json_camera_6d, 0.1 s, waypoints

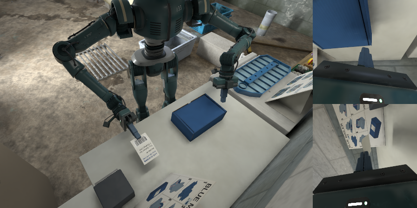R -80 140 743, 58 70 -41, -11 57 81, 0. L 347 -22 900, 5 90 43, 98 -13 15, 0. Base. Camera 802, 4 -64 -77
{"right": {"position": [-0.080, 0.140, 0.743], "rotation": [-0.807, 0.423, -0.412, -0.115, 0.572, 0.812], "gripper": 0.000}, "left": {"position": [0.347, -0.022, 0.900], "rotation": [-0.190, -0.413, 0.891, 0.980, -0.127, 0.150], "gripper": 0.000}, "base": [0.000, 0.000, 0.000]}

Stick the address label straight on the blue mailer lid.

{"right": {"position": [-0.021, 0.101, 0.779], "rotation": [-0.797, 0.430, -0.424, -0.119, 0.577, 0.808], "gripper": 0.000}, "left": {"position": [0.347, -0.022, 0.900], "rotation": [-0.190, -0.413, 0.891, 0.980, -0.127, 0.150], "gripper": 0.000}, "base": [0.000, 0.000, -0.001]}
